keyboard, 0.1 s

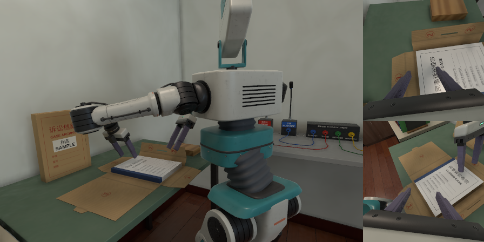R -50 277 918, -47 79 -38, -40 19 90, 84. L -296 343 1022, 25 88 40, 88 -4 -47, 84. Base. Camera 407, -1 17 99, 100 3 0

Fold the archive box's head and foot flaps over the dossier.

R> d6 f3 s4 i2 q3 j1 L> a8 f1 w16 k1
